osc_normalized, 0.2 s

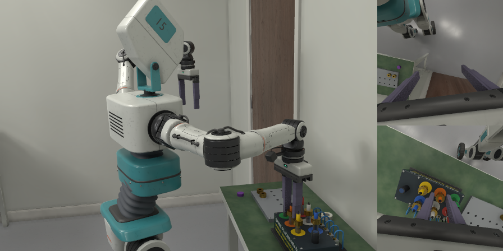R 327 -473 111, 0 0 -100, 11 99 0, 35. L 360 255 343, 0 0 -100, 0 100 0, 128. Base. Camera -417 -1294 652, 43 87 -23, 89 -45 -5

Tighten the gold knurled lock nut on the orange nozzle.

[0.000, 0.000, 0.000, 0.002, -0.003, 0.209, 0.45, 0.000, 0.000, 0.000, 0.000, 0.000, 0.000, -1.00, 0.000, 0.000, 0.000]
